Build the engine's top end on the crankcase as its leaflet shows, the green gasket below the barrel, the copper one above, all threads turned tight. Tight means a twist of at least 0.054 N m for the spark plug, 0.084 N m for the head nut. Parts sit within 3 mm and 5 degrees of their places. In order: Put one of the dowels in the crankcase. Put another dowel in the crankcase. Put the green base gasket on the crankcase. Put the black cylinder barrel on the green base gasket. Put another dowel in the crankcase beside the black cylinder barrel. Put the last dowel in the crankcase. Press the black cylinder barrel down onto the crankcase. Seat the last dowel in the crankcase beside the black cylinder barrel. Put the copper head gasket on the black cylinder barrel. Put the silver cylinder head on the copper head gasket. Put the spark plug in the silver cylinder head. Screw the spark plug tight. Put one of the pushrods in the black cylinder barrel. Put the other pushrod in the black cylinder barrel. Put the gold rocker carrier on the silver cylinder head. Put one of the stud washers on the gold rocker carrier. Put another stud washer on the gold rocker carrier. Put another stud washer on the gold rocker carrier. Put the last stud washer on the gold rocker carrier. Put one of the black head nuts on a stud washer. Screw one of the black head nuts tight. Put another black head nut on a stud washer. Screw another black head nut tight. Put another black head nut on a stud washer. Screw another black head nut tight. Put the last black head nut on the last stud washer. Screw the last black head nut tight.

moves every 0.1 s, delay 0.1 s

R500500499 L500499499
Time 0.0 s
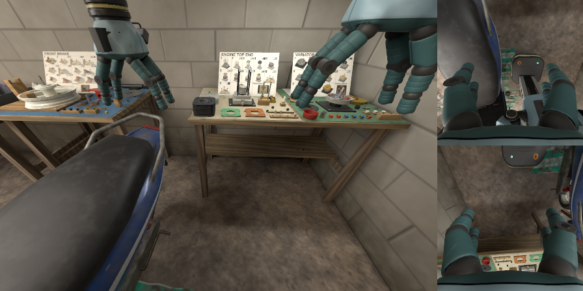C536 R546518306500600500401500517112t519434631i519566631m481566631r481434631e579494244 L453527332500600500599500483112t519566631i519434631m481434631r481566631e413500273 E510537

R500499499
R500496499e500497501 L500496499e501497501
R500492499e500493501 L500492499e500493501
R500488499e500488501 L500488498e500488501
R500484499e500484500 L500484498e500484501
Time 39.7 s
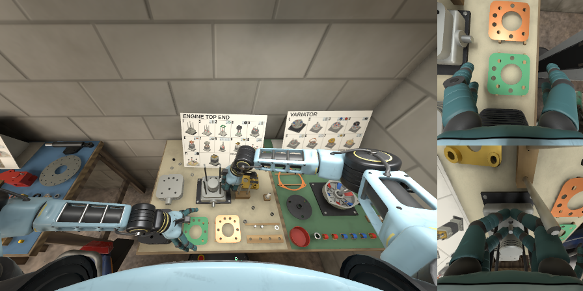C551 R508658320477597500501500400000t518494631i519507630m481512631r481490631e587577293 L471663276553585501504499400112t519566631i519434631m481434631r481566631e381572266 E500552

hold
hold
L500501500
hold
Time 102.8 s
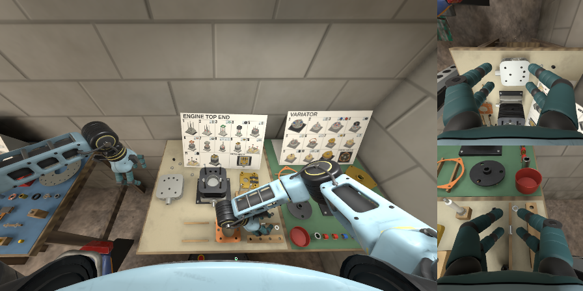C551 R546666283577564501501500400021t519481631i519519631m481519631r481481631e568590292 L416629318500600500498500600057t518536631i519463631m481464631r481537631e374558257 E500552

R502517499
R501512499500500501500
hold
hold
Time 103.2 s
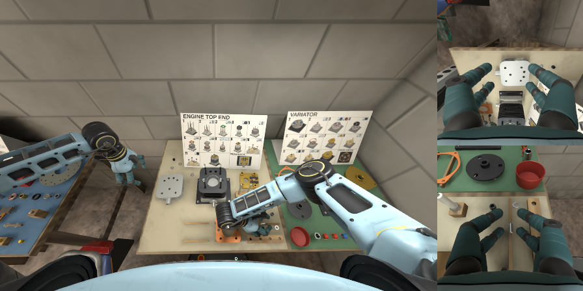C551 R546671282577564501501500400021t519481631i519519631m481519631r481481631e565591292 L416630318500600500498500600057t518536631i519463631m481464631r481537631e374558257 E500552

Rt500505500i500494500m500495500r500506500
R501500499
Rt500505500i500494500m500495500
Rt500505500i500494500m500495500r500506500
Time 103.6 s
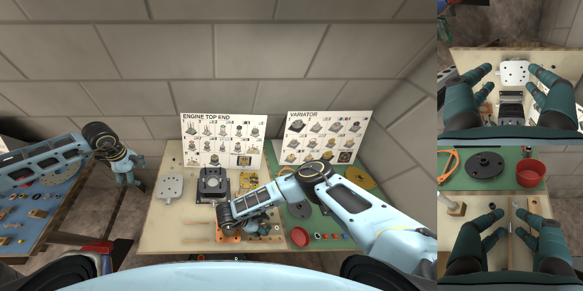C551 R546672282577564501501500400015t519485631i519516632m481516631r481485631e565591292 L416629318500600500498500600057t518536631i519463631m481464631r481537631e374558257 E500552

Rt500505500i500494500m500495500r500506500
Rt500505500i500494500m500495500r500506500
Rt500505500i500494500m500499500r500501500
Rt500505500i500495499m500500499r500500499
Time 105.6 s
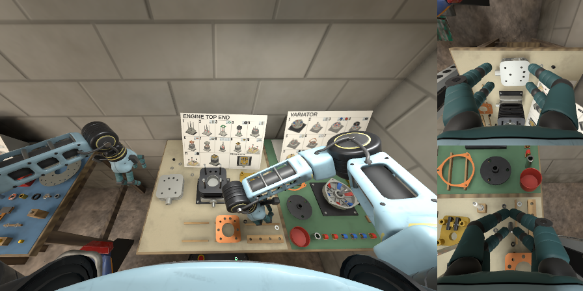C551 R541645288555583501501500400000t519492630i519505630m481512632r481490631e580568299 L416630318500600500498500600057t518536631i519463631m481464631r481537631e374558257 E500552

R468469535499500540500e549484475
R464485538500500541500
R460495542500500542500
R455501544501500542500
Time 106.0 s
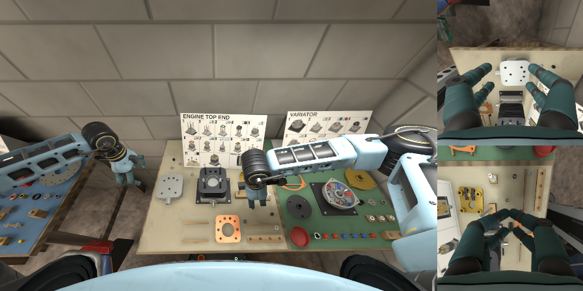C551 R530633299514599499501499400000t519492630i519505630m481512632r481490631e596560293 L416629318500600500498500600057t518536631i519463631m481464631r481537631e374558257 E500552

R452505545501500542500
R453509542501501539500
R459514537502501534500
R472519526502501524500
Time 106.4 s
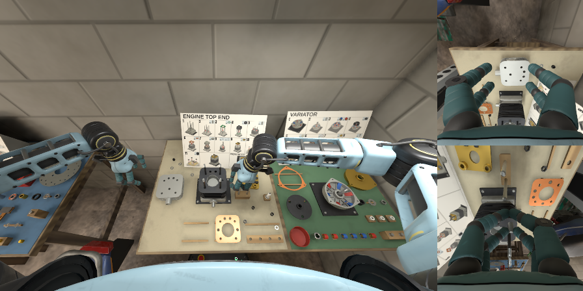C551 R513635313470595498502498400000t519492630i519505630m481512632r481490631e600565288 L416629318500600500498500600057t518536631i519463631m481464631r481537631e374558257 E500552

R485522514
R495517505
R499510500
hold
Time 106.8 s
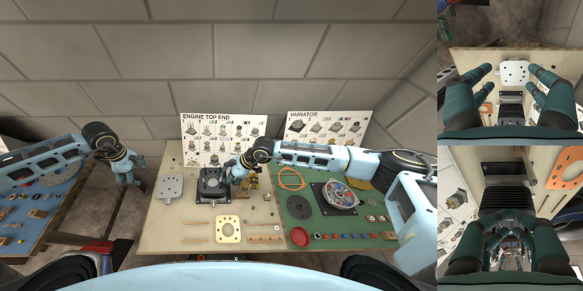C551 R506641319451587499502499400000t519492630i519505630m481512632r481490631e599571287 L416629318500600500498500600057t518536631i519463631m481464631r481537631e374558257 E500552

hold
hold
hold
hold
R501502500500500501500
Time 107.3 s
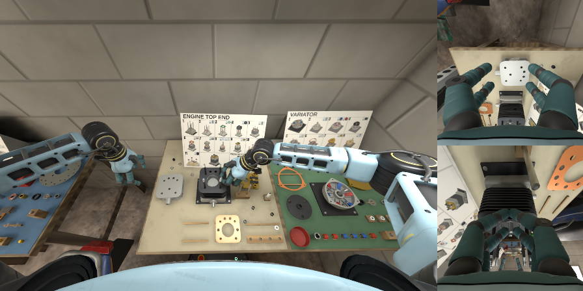C551 R506642319450587499501500400000t519492630i519505630m481512632r481490631e599572287 L416629318500600500498500600057t518536631i519463631m481464631r481537631e374558257 E500552

R502504500
R502506500
R501507500500500501500
R501507499
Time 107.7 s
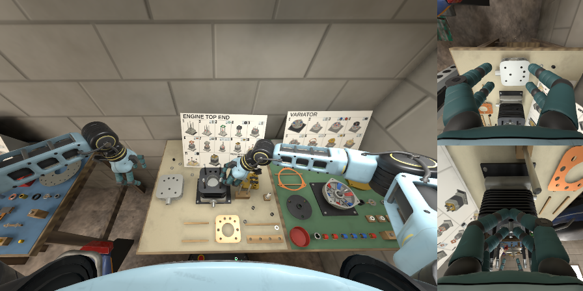C551 R506643320450586499501500400000t519492630i519505630m481512632r481490631e599572287 L416629318500600500498500600057t518536631i519463631m481464631r481537631e374558257 E500552

R501506499
R502505499
R503505499t500505498i500493497m500488495r500511495
R503503499t500508497i500489495m500484493r500515493
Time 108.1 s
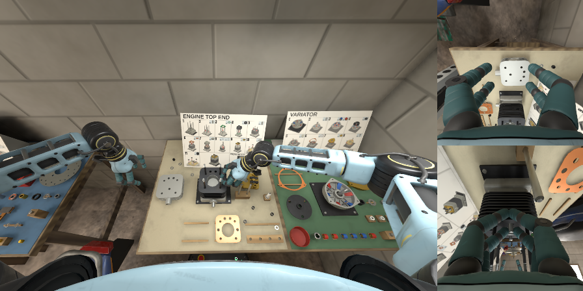C551 R506645320449586499501500400000t519492630i519505630m481512632r481490631e599573287 L416629318500600500498500600057t518536631i519463631m481464631r481537631e374558257 E500552

Ri500490495
Rt500506497i500492495
Rt500502499i500497498m500489496r500511496
Rt500500499i500500499m500492497r500508497
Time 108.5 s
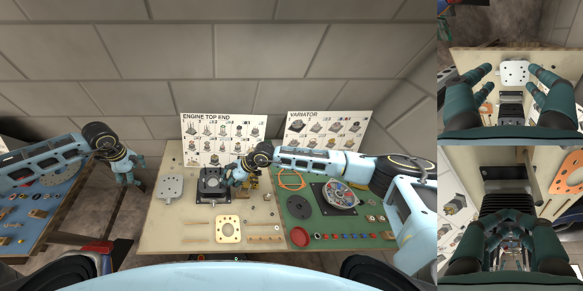C551 R507646320449586499501500400000t519493630i519503629m481512631r481491631e599574286 L416629318500600500498500600057t518536631i519463631m481464631r481537631e374558257 E500552

Rt500499500i500502501m500493498r500507498
Rt500503498i500498498m500489495r500511495
Rt500506497i500493496m500485493r500515493
R501497499
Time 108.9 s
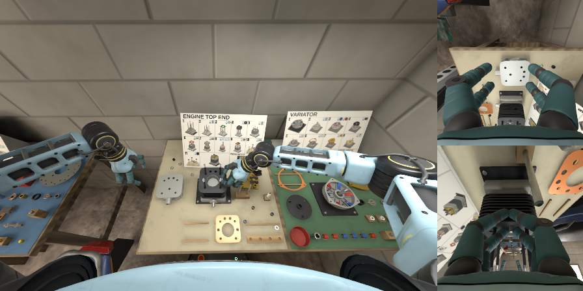C551 R507646320449586499501500400000t519491630i519505629m481512632r481491631e599574286 L416629318500600500498500600057t518536631i519463631m481464631r481537631e374558257 E500552

R501494499
R501492499t500501499i500499500m500489496r500511496
R501491499t500499500i500502501m500492497r500508497
Rt500498501i500504502m500494498r500507498
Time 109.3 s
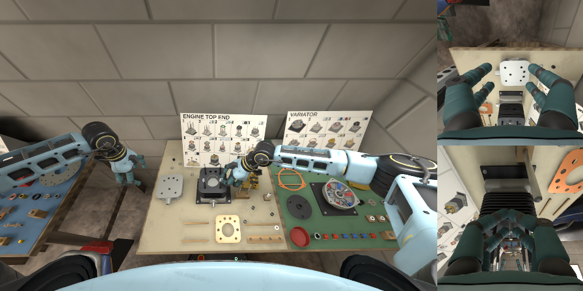C551 R507644320449586499501500400000t519492630i519503627m481512631r481491632e599573286 L416629318500600500498500600057t518536631i519463631m481464631r481537631e374558257 E500552

Rt500501499i500500499m500489495r500511495
Rt500504498i500495497m500485494r500515493
R500499499
Rt500501499i500499499m500489495r500511495
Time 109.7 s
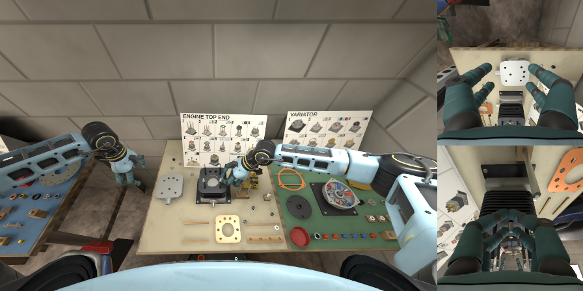C551 R507643320449586499501500400000t519491629i519504628m481512631r481491631e600573286 L416629318500600500498500600057t518536631i519463631m481464631r481537631e374558257 E500552

Rt500498501i500503502m500494498r500507498
hold
Ri500502501
Rt500504499i500496498m500489495r500511495
Rt500507497i500491495m500484493r500515492
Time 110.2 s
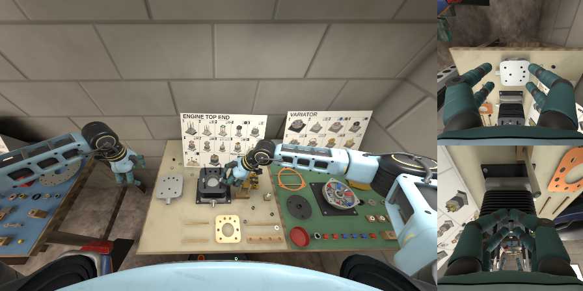C551 R507643320449586499501500400000t519490630i519506629m481512632r481490632e599573286 L416629318500600500498500600057t518536631i519463631m481464631r481537631e374558257 E500552

Rt500507497i500491496
Rt500503499i500496499m500489496r500511495
Rt500499501i500501502m500493498r500506498
Ri500501501
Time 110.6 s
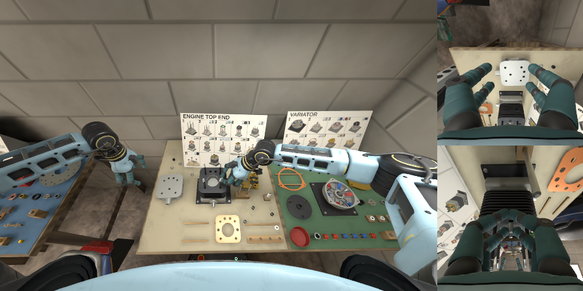C551 R507643320449586499501500400000t519492629i519504628m481512632r481491631e599573286 L416629318500600500498500600057t518536631i519463631m481464631r481537631e374558257 E500552

R500500499
Rt500501500i500498500m500492497r500508497
R500502499t500505498i500493497m500487494r500513494
R500503499t500507497i500491496m500485493r500515493
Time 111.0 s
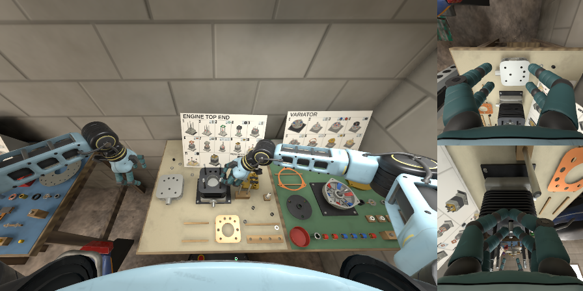C551 R507643320449586499501500400000t519491630i519506629m481512632r481490632e599573286 L416629318500600500498500600057t518536631i519463631m481464631r481537631e374558257 E500552

R500504499t500505498i500493497m500487494r500513494
R501504499t499500500i500501500m500494498r500507497
R502505499e498499502
R502505499i500500499m500493497r500508497
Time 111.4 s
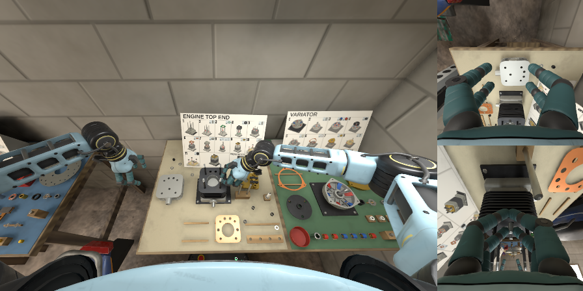C551 R506644320449586499501500400000t519492630i519504629m481512631r481491632e599573286 L416629318500600500498500600057t518536631i519463631m481464631r481537631e374558257 E500552

R502503499t500504498i500494497m500487494r500513494
Rt501506497i500491496m500485493r500515493
hold
Ri500494497
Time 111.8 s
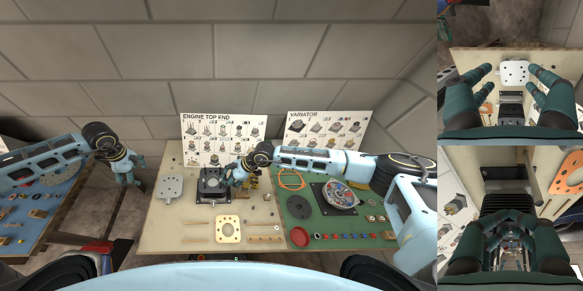C551 R507646320449586499501500400000t518492630i519503628m481511631r481491632e599573286 L416630318500600500498500600057t518536631i519463631m481464631r481537631e374558257 E500552

Rt500502499i500499499m500489496r500511495
Rt499500500i500502501m500492497r500508497
R501498499t499499500i500503501m500493497
R501493499t500503499i500498499m500488495r500512495
R501490499t500505497i500494496m500485493r500515493
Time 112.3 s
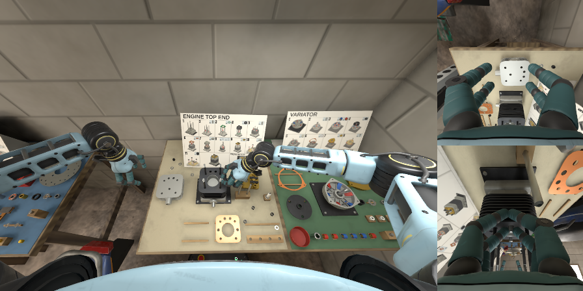C551 R507646320449586499501500400000t518491630i519505628m481512631r481490632e599573286 L416630318500600500498500600057t518536631i519463631m481464631r481537631e374558257 E500552

R500491499i500493496
Rm500485494
Rt500498501i500503501m500492497r500508497
Rt500497502i500504502m500494498r500507498
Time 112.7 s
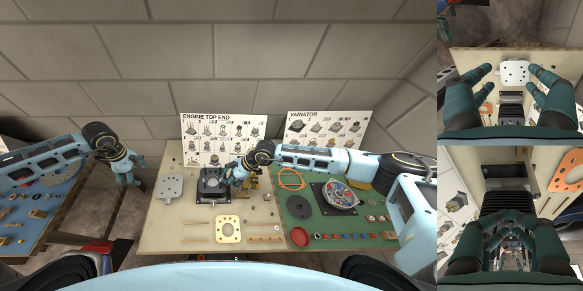C551 R507643320449586499501500400000t518492629i519503627m481511631r481491632e599572286 L416629318500600500498500600057t518536631i519463631m481464631r481537631e374558257 E500552

Rr500507497
Rt500499500i500501500m500492497
Rt500504498i500494498m500487495r500513494
Rt500507497i500491496m500485494r500515493
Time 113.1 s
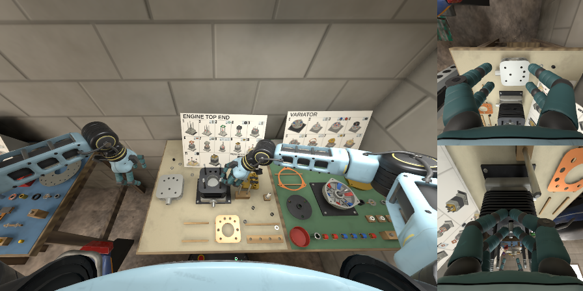C551 R507643320449586499501500400001t518489630i519507629m481512631r481490632e599572286 L416630318500600500498500600057t518536631i519463631m481464631r481537631e374558257 E500552

Rt500507498i500491497
Rt500504499i500495498m500487495r500513494
Rt500499501i500501501m500494498r500507497
hold
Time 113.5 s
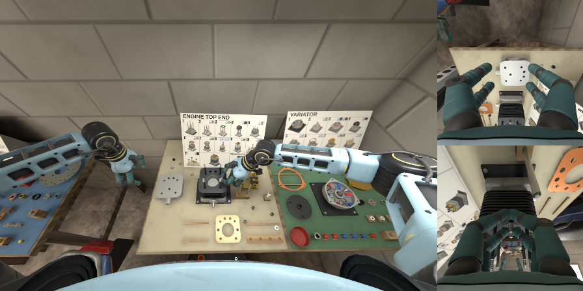C551 R507643320449586499501500400000t518492629i519504628m481511631r481491632e599572286 L416629318500600500498500600057t518536631i519463631m481464631r481537631e374558257 E500552

R500501499500500501500
R499501499500500502500t500501500i500499500m500492497r500508497
R499502499t500505498i500494497m500487495r500513494
R499503499500500502500t500507497i500491496m500485493r500515493
